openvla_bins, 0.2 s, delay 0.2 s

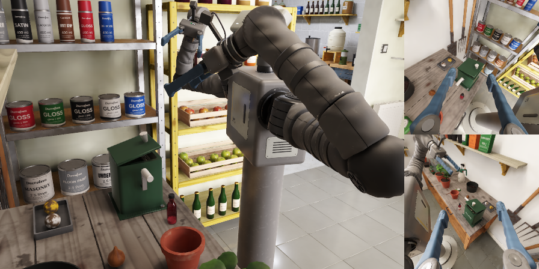R -75 -320 1163, -25 69 -68, -95 -32 2, 124. L -48 -125 799, -69 34 64, 56 -32 76, 81. Camera 1452, 2 -94 -33

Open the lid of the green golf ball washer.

128 128 128 128 128 128 255 105 137 156 126 120 111 131
